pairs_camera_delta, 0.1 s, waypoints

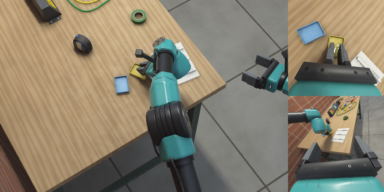R 368 -94 1624, -82 -40 41, 58 -59 57, 94. L -4 -102 1814, -61 3 79, 47 -79 39, 13. Camera 1617, -2 -45 -89

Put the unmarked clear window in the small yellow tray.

R: position x=+0 y=+0 z=+0 | L: position x=+1 y=+6 z=+10 rotation rx=-0.1 ry=-1.4 rz=-2.7 grip=-4
